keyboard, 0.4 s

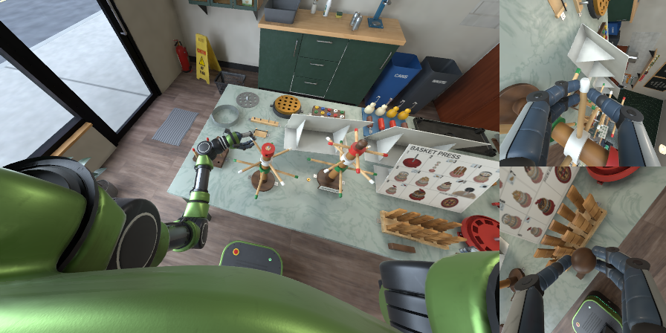R 786 685 15, 29 84 46, 41 33 -85, 28, tips 0 -23 145, 12 22 146, -12 22 146. L 12 667 537, 78 50 38, 45 -86 23, 8, tips 0 14 145, 12 -11 147, -12 -10 147. Base. Camera 898, 0 86 50, 100 0 0

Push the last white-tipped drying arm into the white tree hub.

R> x15 L> d2 f3 s4 k1 l1 x8
